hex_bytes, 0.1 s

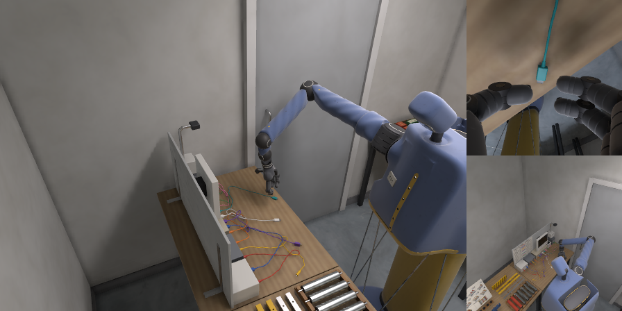R 204 1316 1570, 21 98 0, 36 -7 93, 27, tips 0 -25 158, 15 24 160, -15 24 160. Base. Camera 1389, -2 56 83, 100 3 0

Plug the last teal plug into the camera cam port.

81680087A800800800D33800800800800800800800800800800800800
